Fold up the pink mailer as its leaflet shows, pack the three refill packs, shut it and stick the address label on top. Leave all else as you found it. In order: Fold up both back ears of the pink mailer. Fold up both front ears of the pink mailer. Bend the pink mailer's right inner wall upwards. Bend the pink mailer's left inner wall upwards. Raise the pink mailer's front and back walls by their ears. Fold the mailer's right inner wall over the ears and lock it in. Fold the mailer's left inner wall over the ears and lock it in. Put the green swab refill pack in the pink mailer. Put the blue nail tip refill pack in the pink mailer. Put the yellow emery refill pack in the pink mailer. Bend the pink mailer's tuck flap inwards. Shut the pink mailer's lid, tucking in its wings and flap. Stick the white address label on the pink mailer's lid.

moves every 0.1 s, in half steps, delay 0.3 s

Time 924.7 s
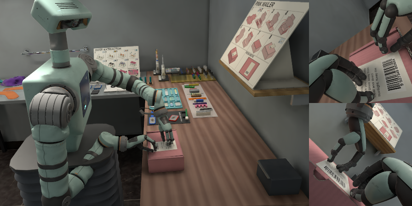C523 R488651477570571503571430502004t514533603i518550605m503550606e410647407 L504651492499600502447498585022t512477605i518441606m504444606e462609578

R507494549t500501500e540506539 L487492449i500504500m500501499
R509504545t501503500e532504538 L484504452i500504499
R508510532e518500529 L487510464
R504512517e509500515 L491516481m500500499
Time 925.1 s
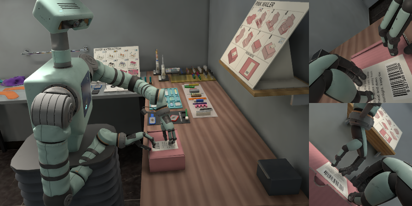C523 R487648481570572503572430503012t512525605i518550605m503550606e411648411 L506649490498600503447497585023t512477605i518440606m503443607e465609575

R499510506e503500503 L496516494
R497506503t500498500e499500502 L502512496
R492504503t501496501e499500502 L509512495
R487502505t501494501e501500503 L518510493i500499501m500497501
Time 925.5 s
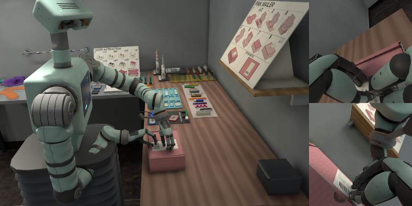C523 R489650488570571503571430502007t512531604i518550605m503550606e416648417 L503651482498600503446496584019t512477605i518445605m503446605e466612569

R491488496497500507500e506500501 L522498499t500497499i500498501m500496502
R509460469488502528500t500492502e506500507 L513466521t500496499
R522440444481500540500t500491501i500504500m500505500e499498517 L502438545t500502499i500493501m501492502
R526438430482498536500t500490500i500510500m500510500e497498518 L496434566t500510500i500489500m500490500
